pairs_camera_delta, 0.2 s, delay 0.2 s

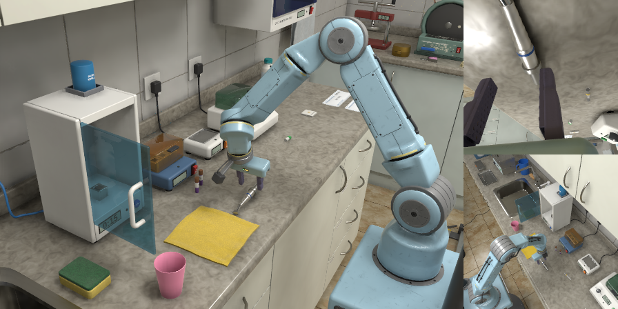R 32 72 1279, 10 75 66, -88 -24 40, 46. Base. Camera 724, 3 -88 -47

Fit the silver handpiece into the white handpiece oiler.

position x=+5 y=+21 z=+19 rotation rx=+0.5 ry=-0.4 rz=-0.4 grip=-14 | base forward=+0 left=+0 turn_left=+0.0
